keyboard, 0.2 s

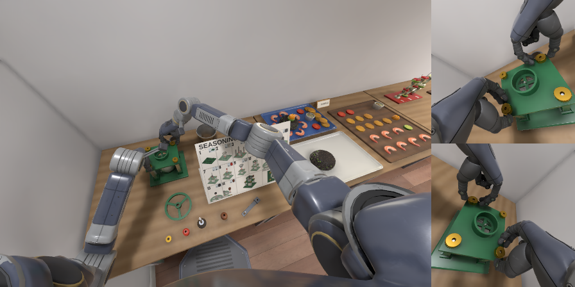R -214 552 439, 0 100 0, -100 0 -1, 31, tips 15 24 124, 24 69 126, 6 70 126, -10 40 66, -22 39 59. L -293 551 310, 0 100 1, 56 1 -83, 30, tips 16 -24 125, 23 -70 125, 6 -69 125, -10 -40 66, -21 -39 59. Base. Camera 691, 0 79 62, 100 0 0

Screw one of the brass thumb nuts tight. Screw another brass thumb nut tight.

R> x9 thumb 0 5 0 index 0 -7 0 middle 0 -5 0 L> x11 thumb -1 -7 0 index 0 5 0 middle 0 5 0
